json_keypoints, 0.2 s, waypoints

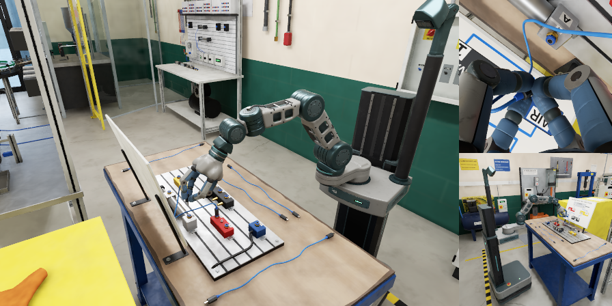R 788 -219 150, 56 -19 -81, 33 95 0, 5, tips 0 -15 154, 7 0 152, 0 9 153, -20 0 157. Base. Camera 1248 473 706, -61 -66 -43, -73 68 -1
{"arm": {"points": [721.2, -196.4, 247.1, 783.7, -231.2, 149.9, 791.9, -207.6, 149.9], "thumb": [0.0, -15.1, 154.0], "index": [6.8, 0.0, 152.2], "middle": [0.0, 9.0, 152.9], "ring": [-19.7, 0.0, 157.0]}, "base": [0.0, 0.0, 0.000]}

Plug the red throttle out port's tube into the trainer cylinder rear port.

{"arm": {"points": [732.0, -175.8, 234.5, 788.2, -223.4, 139.2, 789.3, -204.6, 132.6], "thumb": [0.0, 15.1, 132.4], "index": [-30.7, 0.0, 114.6], "middle": [0.0, -29.8, 115.0], "ring": [30.3, 0.0, 112.0]}, "base": [1.0, 0.0, 0.000]}
